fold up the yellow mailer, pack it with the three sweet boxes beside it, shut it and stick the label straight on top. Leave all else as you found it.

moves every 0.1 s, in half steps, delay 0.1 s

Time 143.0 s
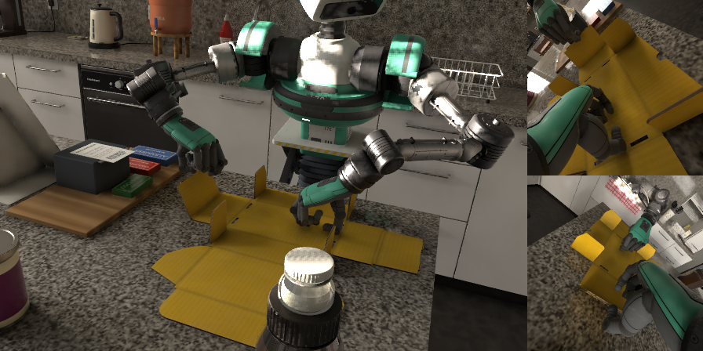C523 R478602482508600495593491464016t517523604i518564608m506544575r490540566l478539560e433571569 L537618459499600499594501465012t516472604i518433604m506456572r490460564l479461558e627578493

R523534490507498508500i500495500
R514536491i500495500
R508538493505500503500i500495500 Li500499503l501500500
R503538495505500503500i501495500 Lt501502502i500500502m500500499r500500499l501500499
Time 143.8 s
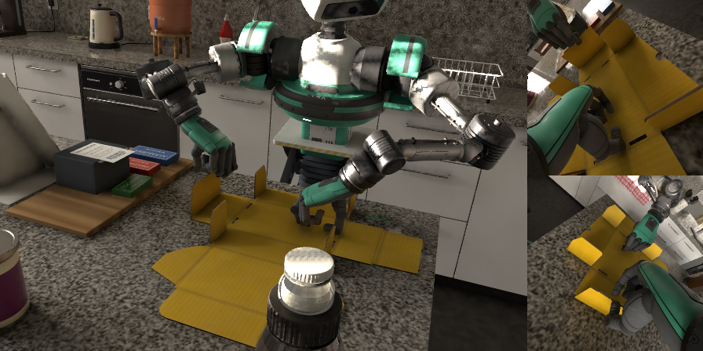C523 R484602480499600498593500464003t516530601i519552607m506543574r490540566l478539560e436570563 L537618459498600499594501465013t516472604i517432605m506456570r490460562l479461557e627578493

R502518496t503509502i503486491m500500497r500500497 Lt501503503i500500503
R503510495m500500497r500500497l501500497 Lm500500501r500500501l500500501
R508502493502500496500t503508502i503484489m500500497r500500497 Li500499503m500500502
R516496490501500494500t503508501i504483488m500500497l501500498 Lr500500502l500500502
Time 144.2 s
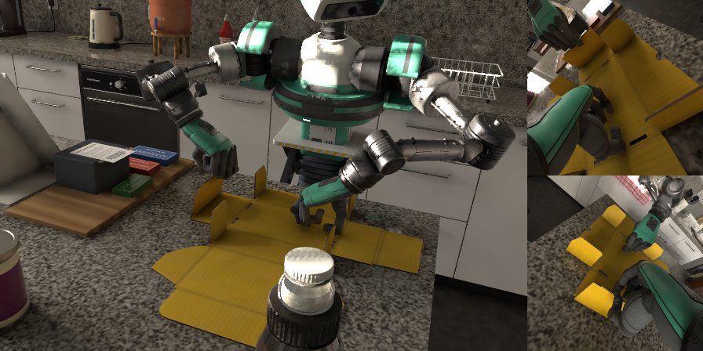C523 R485603479500600499593500464000t517539598i520550607m506544570r490540563l479539557e436570563 L537618459499600499594501465013t516472604i518432605m506456569r490460562l479461556e627578493

R524488488496500487500t502509500i504483487m500500497r500500497l500500498 Lt501503502m500500502
R530482486491500477500t502512496m500500497l500500498
R533476484489500469500t502514494i502490491m500500497r500501497l500500498
R536474483487500464500t502514493m500500497l500501498 Li499498503m500500501r500500501
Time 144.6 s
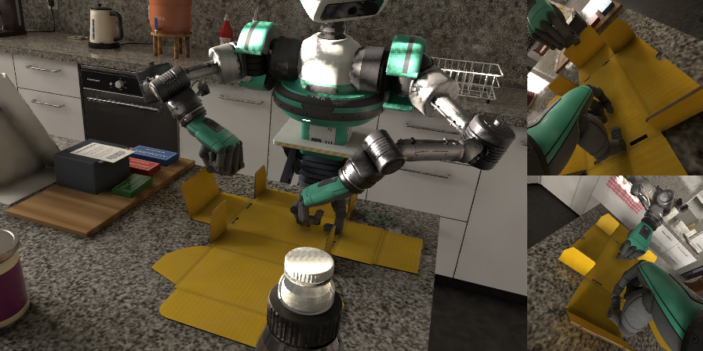C523 R490600478509599496593490465000t517538604i520546606m507544567r490540559l479539554e437572562 L537618459499600499593501464013t516472604i518432605m506457572r490460564l478461558e627578493

R528482485490500472500m500501498r500501498 Ll500500501
R514494491i503489490m500501498r500501499l500501499
Rm500501499r499501499l500501499
Rr499501499l500501499
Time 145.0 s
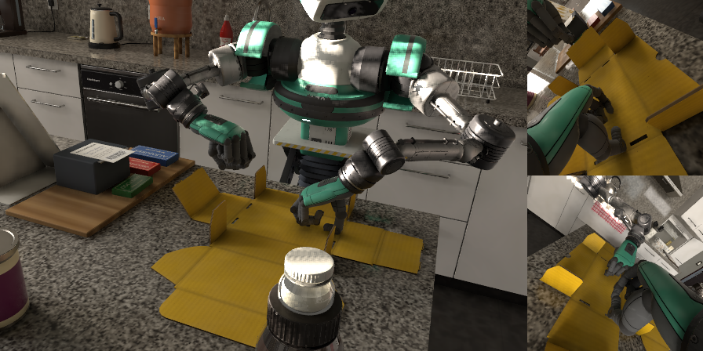C523 R497595475527596489589471466000t517539604i520547606m507544564r490541557l479540552e438576563 L537618459499600499593501464013t516472604i518432605m506457573r490460565l478461558e627578493

Rt503512493r499501499l500501499 L499502497500500500500
Ri503490491r500502499
R499500497t503511493 Lt500503502
Ri503491491
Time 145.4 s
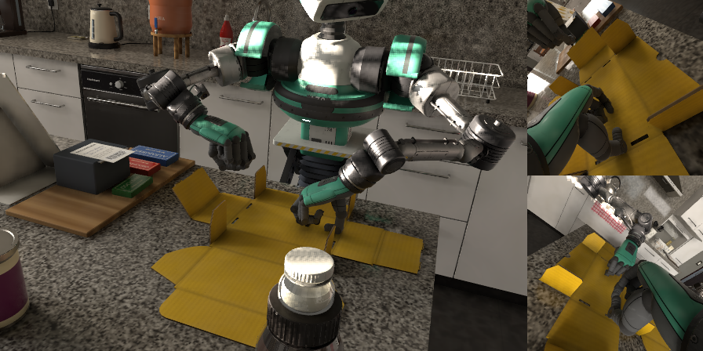C523 R497596475527596489589471466000t517539604i520547606m507545563r490542556l478542551e438576563 L537617459498600499593501464015t517474605i517432606m506457573r490460565l478461559e627578493

Rt502510493i503491491
R504500497497500496500t502506495i503495494m500501498r500501498l500501499 L503510499501500498500m500500501
R514496494496500487500t501501498i502499497m500501497l500501498 L505524498502500496500
R525490491492500476500t501496501i501503501r500501498 L507532499
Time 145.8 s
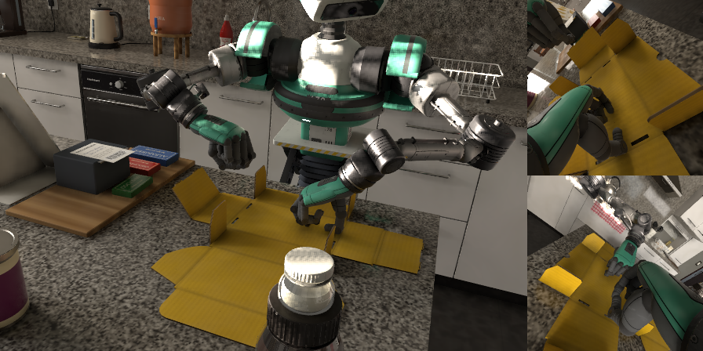C523 R497595475528595489589470466000t517539602i520548605m507545563r490543555l478542550e438576563 L537617459499600499593501464016t517475606i517432607m506457573r490460565l478461559e627578493

R532490487489500469500t500493503i500505503m500500499r499500500l501500500 L506534501
R531494484488500467500m500499503r500499502l501499503 Lt500501502i500500502
R529496483486500466500t501502500i500498499m500499506r500498504l501498504 Lt500499502i500501502m500500498r500500499l501500499
R524498485487500468500t500496501i499503501m500498511r500497509l501497508 Lt500499501i500502501m500500497r500500497l501500498
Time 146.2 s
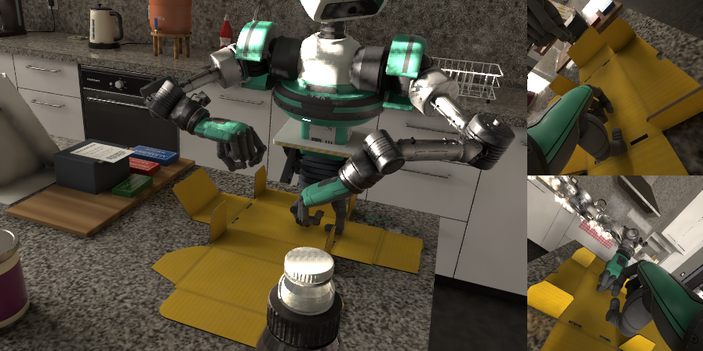C523 R504593473547586482581449469001t517533604i521552607m507545561r490543555l478542550e440583564 L537618459499600499594501465016t517475604i517431605m506457573r490460565l478461559e627578493

R514502490493500478500t500501501i499501501m499499511r500498510l501498508 Lt500499501m500500497
R508502493497500489500t500500502 Lm500500497r500500497l500500498
Rt500501501l500500503 Lm500500497r499499497l500500498
Rt500502501i500499500m500500501r500500501 Lm500500497l500500498
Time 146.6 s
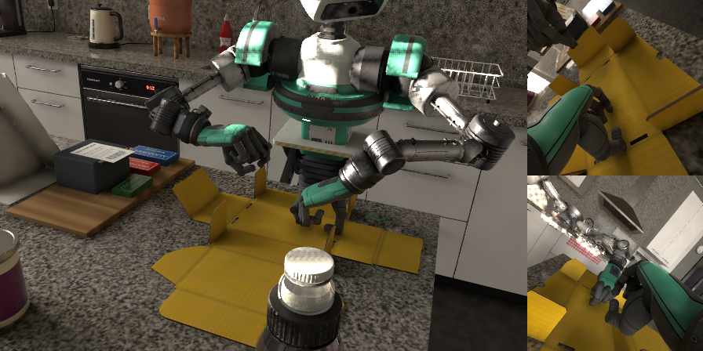C523 R508592471561576477571435473000t517533606i520553608m506543573r490541565l479539559e442589565 L537618459498600499594501465014t517473604i517431605m506456570r491460562l479461556e627578493

Rt500503500
Rt500504500 Li500502502m500499498r500499499l500499499
Rt500504500
Rt500504500i499499500
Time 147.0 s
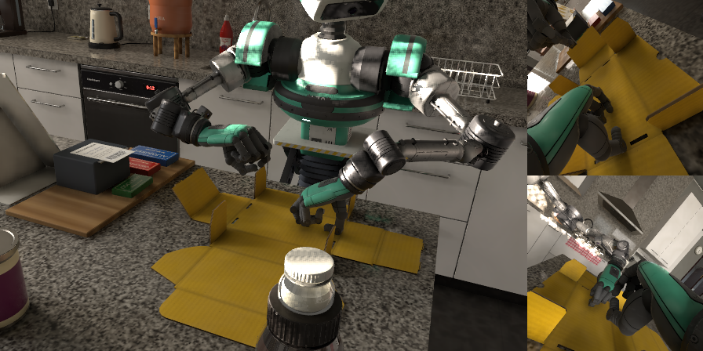C523 R508592471561576476571435473000t517536606i520553608m506543574r490541566l479539560e443589565 L537618459498600499594501465014t516473604i517431605m506456567r490459560l478460554e627578493

R498504495t500504500
R499504493t500504500i500499500
Rt501503498i501497498
Rt501507495i502492495m500500497r500500497l501500497
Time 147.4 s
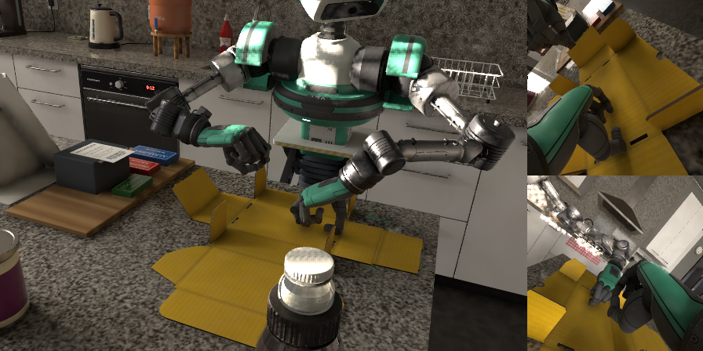C523 R508592471561576476571435473000t517540607i519553608m506543574r490541566l479539560e443589564 L537618459498600499594501465015t516473604i517431605m506455566r490458559l478460554e627578493

Rt500502498i500496498
Rt500501500i499498499r500500498l501500498
R491500500503500506500t500495506i497504506
R479498505506500514500t500474518i496527518m500500502r500500501l500500501
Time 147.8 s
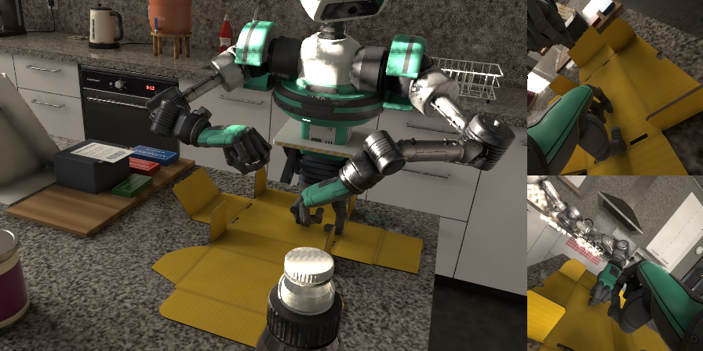C523 R508592470561576476571435473000t517541606i520551608m506543571r490540564l479539557e443589564 L537618459498600499594501465015t516473604i517431605m506455566r490458559l478460554e627578493

R471496508509500521500t493454517i495546517r500500502l500500502e478462504
R466498509511500526500t499455510i497546508m500500502r500500502
R463498510510500528500t500474501i500527498m500500502
R463500510511500526500t502488498i501512497l500500501 Lm500501501
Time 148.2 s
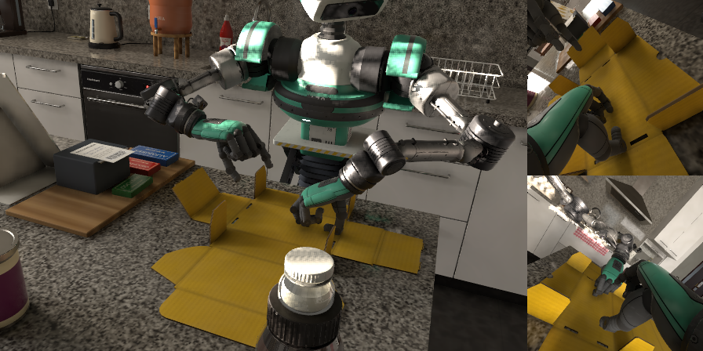C523 R502592473549585481579447470054t513500625i514594627m506543573r490540565l479539559e439582565 L537618459498600499594501465015t516473604i517431605m506455566r490458559l478460554e627578493

R465502511510500523500
R463504510510500523500i500502499 L504530500
R463504510509500525500 L504514500
R463504510509500525500 L504494500
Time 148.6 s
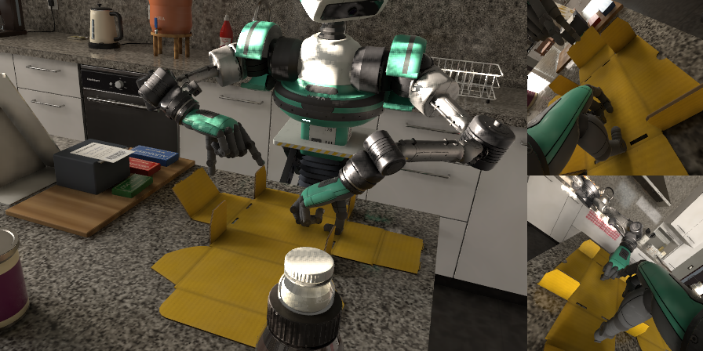C523 R493592476533594487587465466071t515488623i515606624m506543575r490540566l479539560e436576565 L537618459498600499594501465014t516473604i517431605m506456567r490458559l478460554e627578493

R466492509509500525500 L504468500t501501502i500501502r500500501
R472478510509500525500 L504442500t500503502i499498502m500500507r500502507l501501505
R501460503509502523500 L527438492501500503500t500503501m500500506
R537446490504504518500 L558450480503500504500m500500506r500501505e532476508
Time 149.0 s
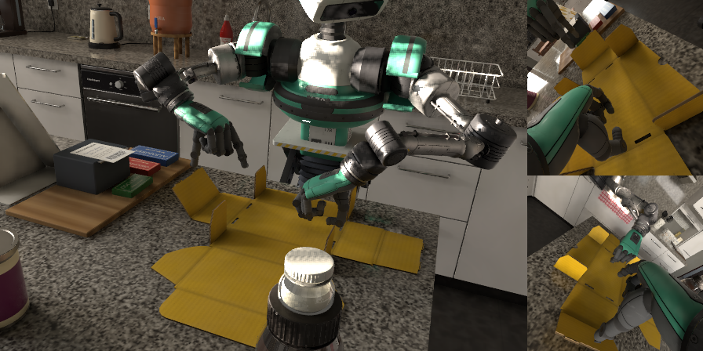C523 R485591478514599494592484465072t515488623i515605623m506543575r490540566l479539560e435571564 L538612458500600500593500464015t517474606i517432607m506457568r490459561l478460555e627576492

R572462479499504515500 L582470468503500506500e544480514
R592490471494506515500 L594486463504500509500l500500501
R600508469494506515500e536486449 L598494463506500510500
R600510469494506512500e541482447 L598492463503500511500
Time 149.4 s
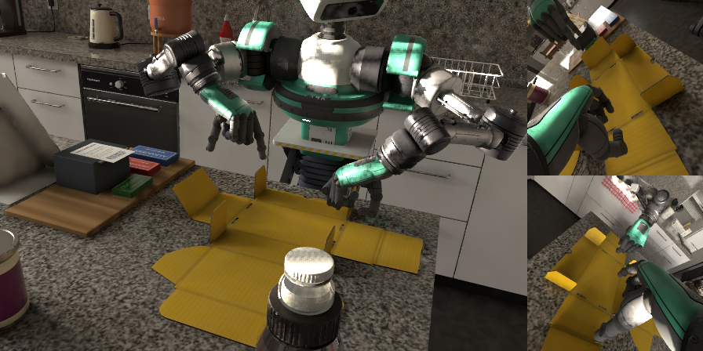C523 R498584475501600494592496461072t515488623i515605623m506543575r490540566l479539560e440565555 L553604453495600502593505464018t517476606i517430608m506457574r490460566l479461559e636573495

R590524470494508512500e540490453 L598492463504500509500
R581544475494506511500e538504461 L595496464504500509500
R551564484496504507500 L582510468503500506500
R522578493 L566524473502500505500
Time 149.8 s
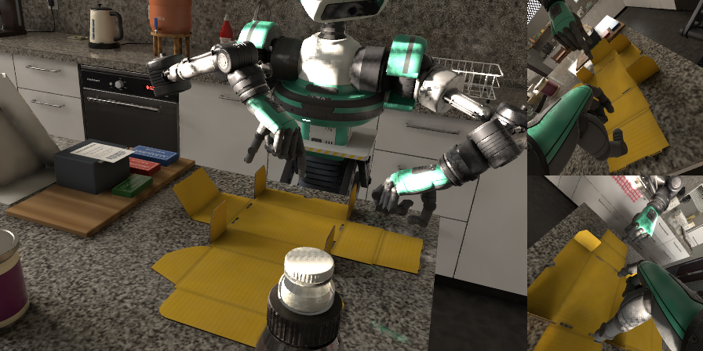C523 R517589468491599491590504457072t515488623i515605623m506543575r490540566l479539560e449563544 L574602445487599505593514465018t517476606i517430608m506457574r490460566l479461560e644571500

R503572499 L539536486
R497552501498500499500 L513540496
R499528502 L500528500
hold
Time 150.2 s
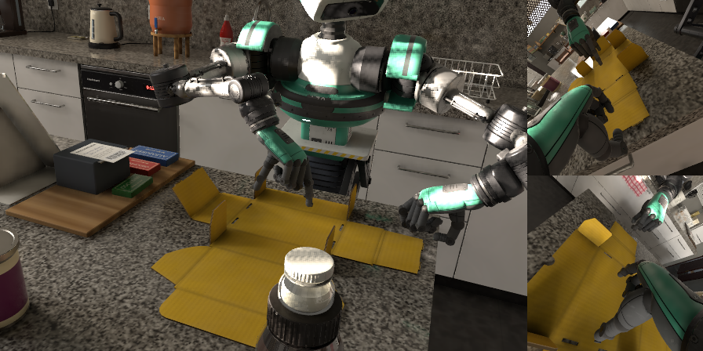C523 R520603467490599490590505456072t515488623i515605623m506543575r490540566l479539560e450569545 L583609441484599506592517465018t517476606i517430608m506457574r490460566l479461560e645573501

L499500502500500500500
hold
L500500500
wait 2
R500498504
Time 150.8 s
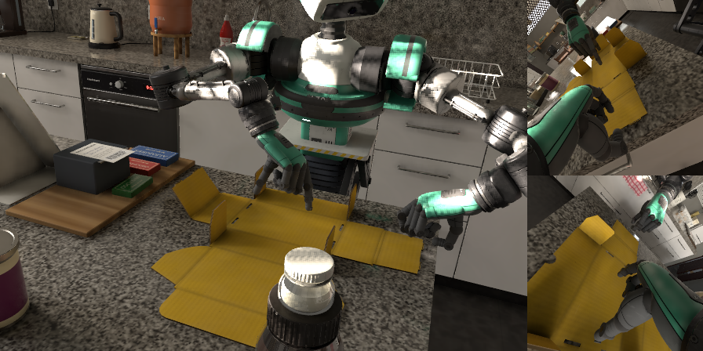C523 R520604467490599490590504456072t515488623i515605623m506543575r490540566l479539560e450570545 L583611441484599506592517465018t517476606i517430608m506457574r490460566l479461560e645573501

hold
hold
hold
hold
hold
R500500500
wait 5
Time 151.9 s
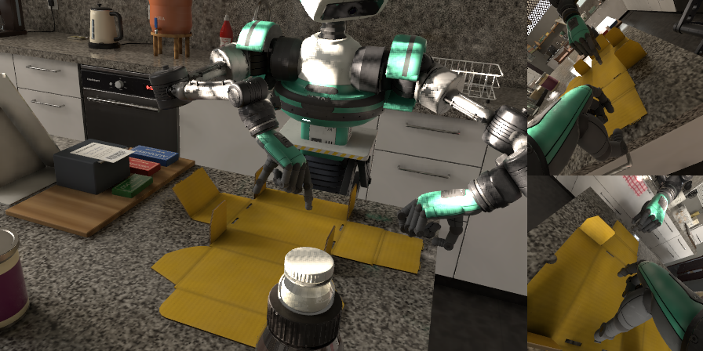C523 R520604468490599490590504456072t515488623i515605623m506543575r490540566l479539560e450570545 L583611441484599506592517465018t517476606i517430608m506457574r490460566l479461560e645573501

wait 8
R500506500t500507501i500490502 L499506502
R500514500t500509501 L497514501
R500522500t500508501 L497520501
R500524500t500504501i500495501 L497520501
R500524500t500509501i500490501m500500498r500500498l500500498 L496518503
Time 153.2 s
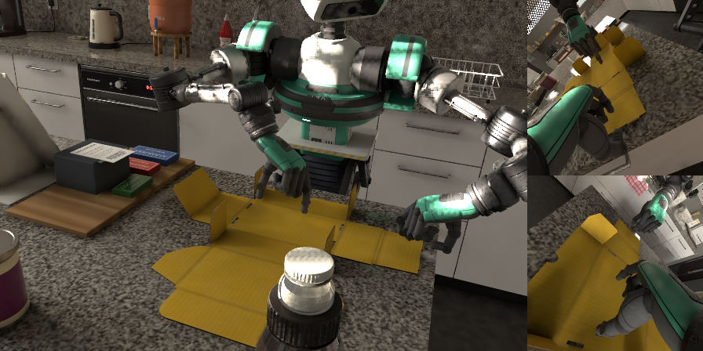C523 R520607468490599490590504456059t515496624i515596625m506543575r490540566l479539560e450571545 L583613441484599506592517465018t517476606i517430608m506457574r490460566l479461560e645574501

R502520501t500502500i499500500m500500499r500500501l501500500 L496518503
R502516501i500503500m500501500r500500501 L497516501
R500514500i500505499m500500501r500500501l500500501 L497512501
R500514500 L492508503
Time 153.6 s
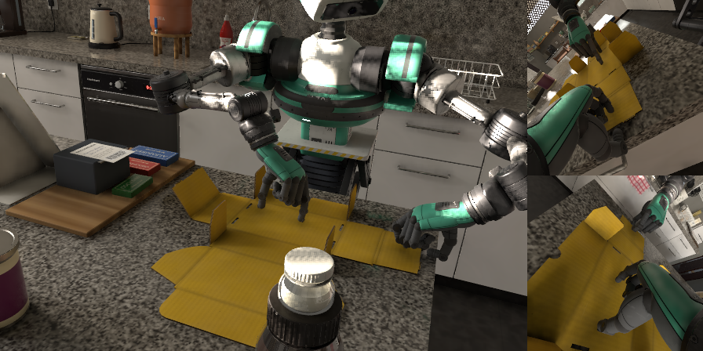C523 R520612468490599490590504456053t515500625i515593626m506544574r490540566l479539559e450573546 L582617442484599506592517465018t517476606i517430608m506457574r490460566l479461560e644575501

R500514500 L486508506
R498520499e497500501 L484508505t500501501
R498524499i501501500 L487506504
R498528499 L489502503502502501500t501501502
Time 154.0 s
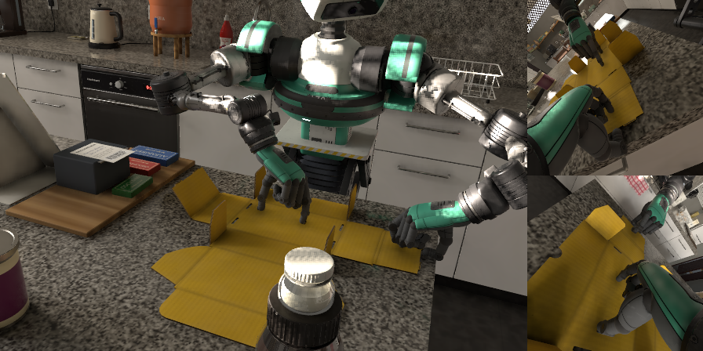C523 R520613468491599488590502456055t516499624i514594625m506543574r490540566l478539560e449573546 L580617442484599505592516465018t516476605i517430608m506457574r490460566l479461560e644576501

R499532497 L491494500
Ri502502501 L491488500
L491482500
L488474501t501497499e504486497
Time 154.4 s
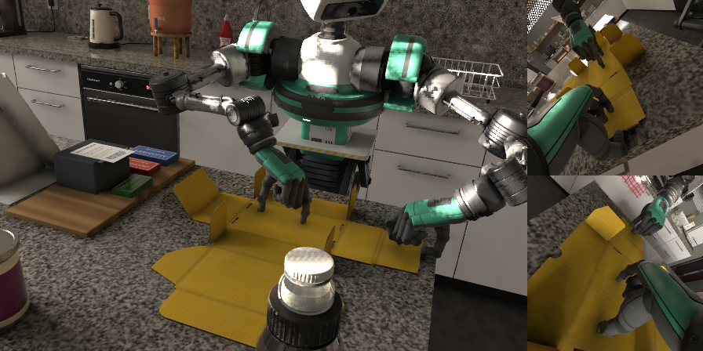C523 R521613468493599487590500456055t515498624i514593625m506543574r490540566l478539560e449574547 L579616443484599505592516464020t516479608i517430608m506457574r490460566l479461560e644576501

Ri502504500 L485468503t501496498
Rt499500500i502505500 L477462506t501495497
L471464508t501494496
Ri503506499 L477478506t502493497
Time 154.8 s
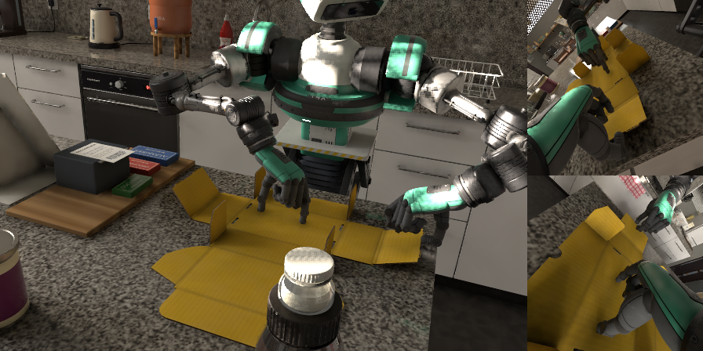C523 R521613468494599486590500456055t515498624i514592626m506543574r490540566l478539560e449574547 L577609444484599505592516465022t516480608i517430608m506457574r490460566l479461560e644573500

Ri503507499 Lt502492497
hold
Ri503507499 Lt502493498
Lt502493498
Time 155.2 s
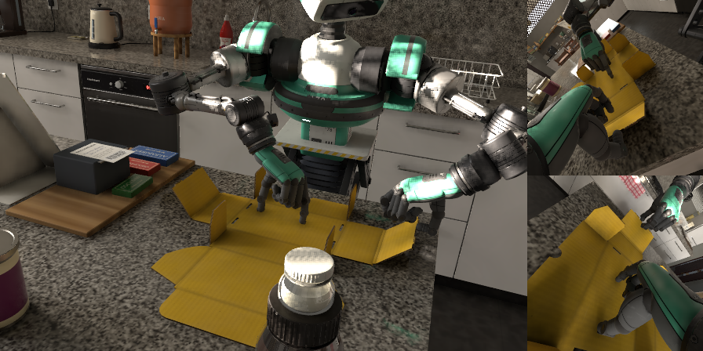C523 R520613468494599486590500456055t515498624i515593626m506543574r490540566l478539560e449574547 L575605445484599505592516465019t516478605i517430608m506457574r490460566l479461560e644572500

Ri503508498 L488506501t501499501i500504500
L477502506500500496500t501502503i501505500
Rt501500500 L466500509499500493500i501505500
Ri503508499 L458506512498502490500i501505500
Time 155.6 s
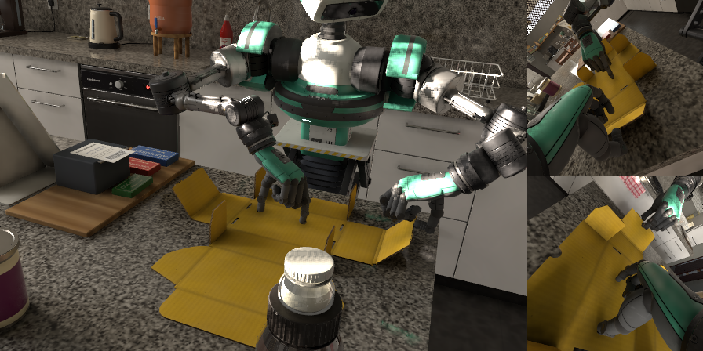C523 R520613468494599486590500456055t515498624i515594625m506543574r490540566l478539560e449574547 L574604445486599505592515465017t516476604i517433608m506457574r490460566l479461560e644572500

L455518513498502487500t500501502i500505500
Ri503509499 L458528512498502487500t500501502i500505500
L466540509499502488500i500505499
Ri504508499 L478546504501500489500i501506500
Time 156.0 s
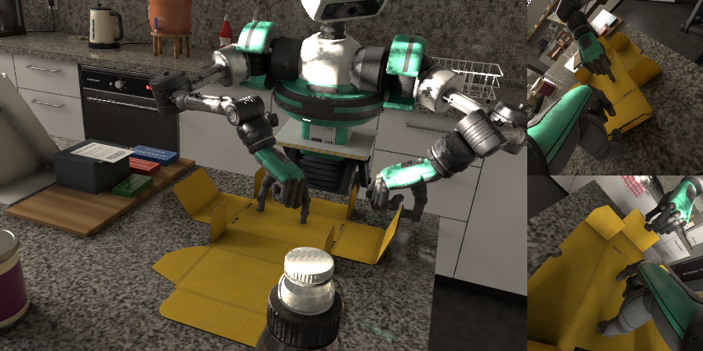C523 R520613468493599486590500456055t514499624i514595625m506543574r490540566l478539560e449574547 L568601448494600500593506464013t516476603i518438608m506457574r490460566l479461560e641571498

L488550498504500493500
Ri504503500 L494552495505502496500i501505500
Rt503498500i504502500 L499552493505502496500i501505499
Ri504500500 L502548492505500496500t501507506i500502499
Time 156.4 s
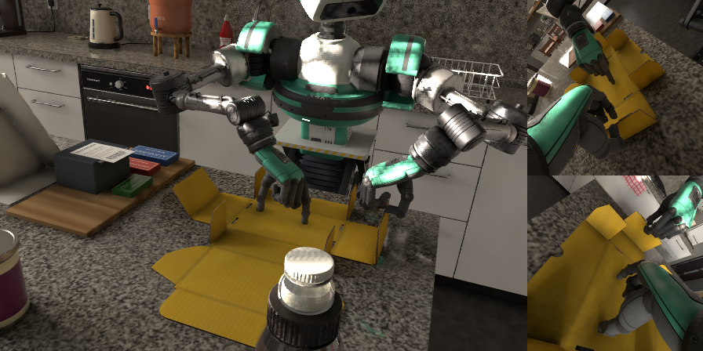C523 R520613468492599487590501456057t514500624i515600624m506543574r490540566l478539560e449574547 L564602449499600498593501464002t515467600i519444608m506457574r490460566l479461560e640571497

Ri503500500 Lt502494500i501506496m500500498r500500498l500500498
Ri502500500 Lt502484495i502510492m500500497r500500497
Ri501501501 L498498499t502482493i503513491m500500497r500500497l501500497
Ri501500501 Li502509494m500500497r500500497
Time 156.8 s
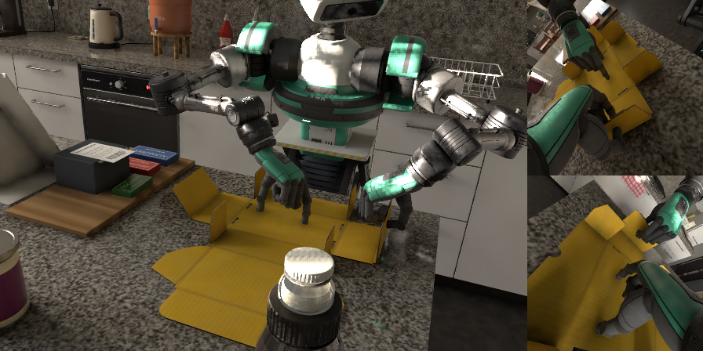C523 R520613467493599487590500456058t516497624i516598625m506543574r490540566l478539560e449574547 L565608449501600500593499464003t517472606i520451604m506457573r490459565l478461558e639573497

Ri501500501 Lt502483491i501508497m500500497r500500497l501499498
Rt500501500 Li502509496m500500497l501500498
Lt502484489i502510495m500500497r500500497l500500498
Rt499502500 Li502510493m500500497r500500497l500500498
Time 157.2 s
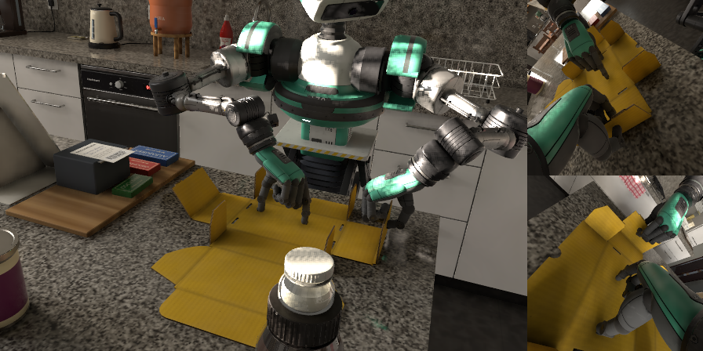C523 R521613468494599487590500456058t516497624i516596626m506543574r490540566l478539560e449574547 L565608448501600500593499464000t517469609i521455604m506457569r490458564l479460556e639572497

Ri501500500 Lm500500497r500500497l500500498
Lm500500497r500500497l500499498
Rt500502501 L496498500503500504500
Rt500502501i501499500 L492492503503500508500m500500497r500500497l500499498
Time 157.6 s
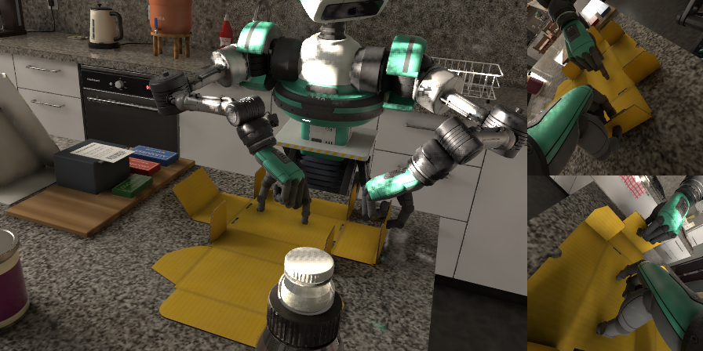C523 R521613468494599487590500456058t515497624i515596625m506543574r490540566l478539560e449574547 L565608449501600500593499464000t517469609i521455604m506456566r490457562l479460553e639572497

L483486507506498514500
L473480508508498520500
Rt499503501 L464474513511500526500t503483486m500500497r500500498l500499499
L456472515515500532500m500500497r500500498
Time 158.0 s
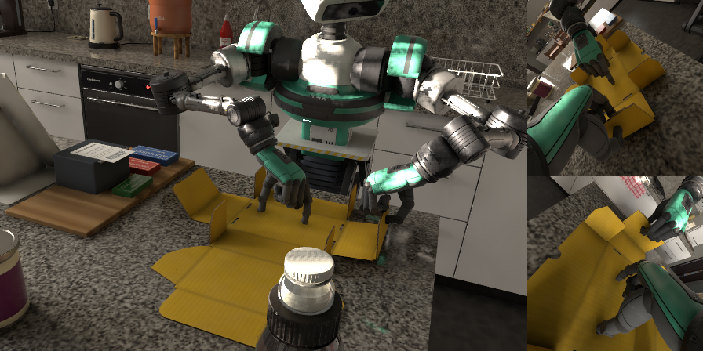C523 R521613467493599487590500456056t515498625i515594625m506543574r490540566l478539560e449574547 L563604449491600502593509464001t517471611i521456605m506453568r490457559l478459552e640573497

Rt500501500 L451474517516500538500i502508492m500500497r500500498e500514504
Rt500499499i502509500 L449476516517502541500t502481485m500501498r500500498e499516506
Ri502512499 L448482518517502541500m500502499r500500498
Ri503514499 L449488516518500539500i503512489
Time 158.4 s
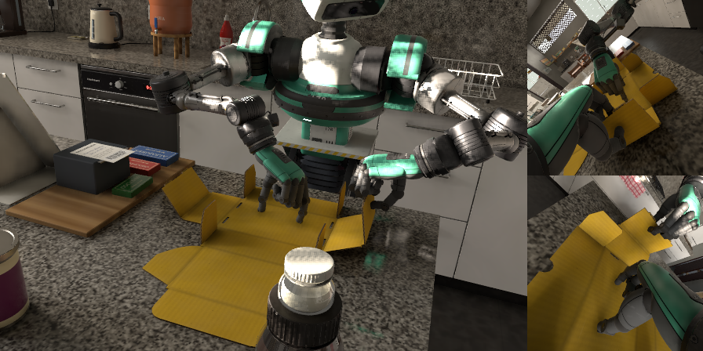C523 R520613467493599486590500456051t515499625i514586626m506543574r490540566l478539560e449574547 L555596453468594511588534466005t518470611i519450609m506451566r490456557l478458551e640574498

Ri503515499 L452492514516500535500t502485488i505519483m500502499
Ri503516498 L458496512514502530500t501493498i505523480
Ri504516498 L461496509513502527500t502492501i505520483m500501498
Ri504514497 L466500509510500523500
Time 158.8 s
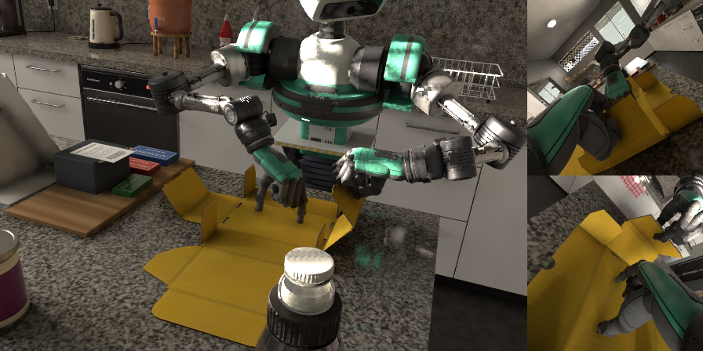C523 R519613468494599486590500456054t515498624i514592626m506543574r490540566l478539560e448574548 L545593457448583520578556470000t518459596i519450608m506453565r490457556l478458551e638580499

Ri504512497 L466508509509500518500
Rt501505501i501498501 L469512508505502512500t502494505i505519485m500501498
R498528499t501511502i500488503m500500498r500500498l500500498 L477516506
Rt502516502i500481504m500500497r500500497l501500497 L485520503
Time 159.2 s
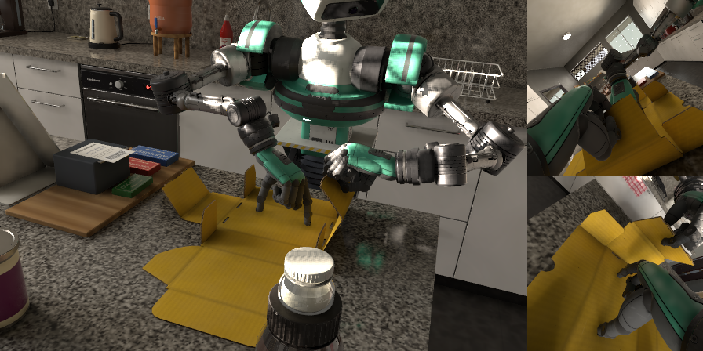C523 R520613468492599487590501456063t513496624i515604624m506543574r490540566l478539560e449574547 L540591458440577521572564472000t517457594i519449609m506454563r490457556l478458551e637583500

Rt502519501i501478503m500500497
Rt503525501i502471503m500500497r500500497l501501497
Rt503524500i502471502m500500497r500500497
Rt503517500i502476502m500500497l500500498
